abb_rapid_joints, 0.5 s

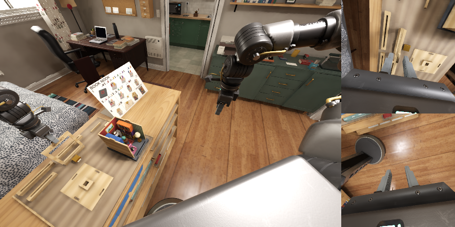R joints 131 52 -129 127 -72 17 -70, 421 -360 321, 0 0 -100, 76 -65 0, 37. L joints 102 41 -125 73 -67 16 -97, 590 441 195, 0 1 -100, -64 -77 0, 27. Torso joints 914. Base. Head -18 48. Camera 125 -25 718, 63 -21 -74, -31 -95 0
T_ROB_R: MoveAbsJ [131.5,51.5,-128.7,126.9,-71.6,16.8,-70.1], vmax, fine, tool0;
T_ROB_R: g_MoveTo 36.6;
T_ROB_L: MoveAbsJ [102.4,40.9,-125.2,73.0,-67.0,16.5,-97.4], vmax, fine, tool0;
T_ROB_L: g_MoveTo 27.3;
Set_torso [914.3];
Set_base [0.0,0.0,0.0];
Set_head [-18.3,48.0];

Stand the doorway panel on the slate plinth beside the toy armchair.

T_ROB_R: MoveAbsJ [131.4,51.5,-128.7,126.8,-71.6,16.8,-70.1], vmax, fine, tool0;
T_ROB_L: MoveAbsJ [100.8,41.0,-125.0,72.5,-65.6,16.0,-97.7], vmax, fine, tool0;
